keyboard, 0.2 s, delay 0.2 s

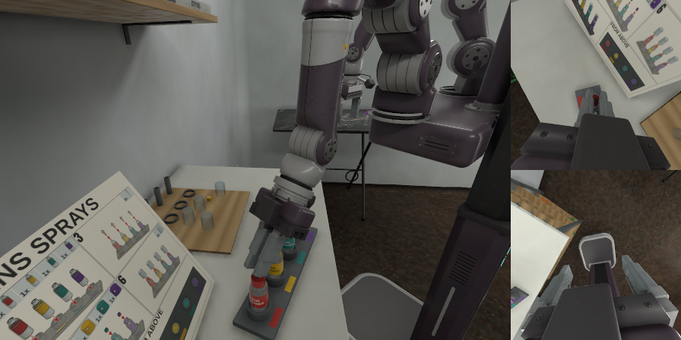R 336 265 974, 0 100 0, 80 0 60, 94. L -7 337 322, -44 81 -38, -65 0 76, 13. Base. Camera 1284, -1 44 90, 100 3 0

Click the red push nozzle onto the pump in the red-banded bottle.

L> f9 x6
